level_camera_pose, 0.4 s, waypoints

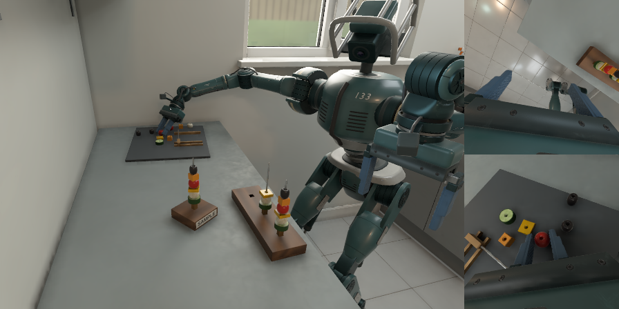R -304 480 1254, -44 71 -56, -79 0 62, 30. L 285 276 417, 0 100 0, -59 0 80, 110. Base. Camera 508, 1 42 91, 100 -3 0
R424620564456571444421500562030 L571569354500600500441500580110 B500500500

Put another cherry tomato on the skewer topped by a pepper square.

R424619564456571444421500562025
